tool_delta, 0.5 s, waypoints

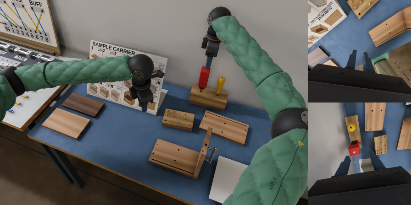R 246 646 786, -1 100 -1, -26 -2 -97, 58. L -45 698 570, 0 100 0, 39 0 -92, 20. Base. Camera 931, 0 76 65, 100 0 0

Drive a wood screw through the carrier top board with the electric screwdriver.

R499481529501501508500 L500501500500500500500 B500500500
